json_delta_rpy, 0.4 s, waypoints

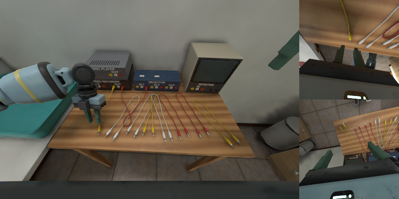R 400 -334 372, 0 0 -100, 0 100 0, 110. L 427 248 82, -41 4 -91, -10 -100 0, 28. Base. Head 0 49. Camera 202 0 480, 66 0 -75, 0 -100 0

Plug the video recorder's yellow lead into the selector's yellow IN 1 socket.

{"right": {"position": {"x": 0.1, "y": 0.1, "z": -0.1}}, "left": {"position": {"x": -12.9, "y": 1.9, "z": -20.7}, "rotation": {"roll": -0.5, "pitch": 0.2, "yaw": -9.7}}, "base": {"forward": -0.1, "left": 0.0, "turn_left": 0.0}}
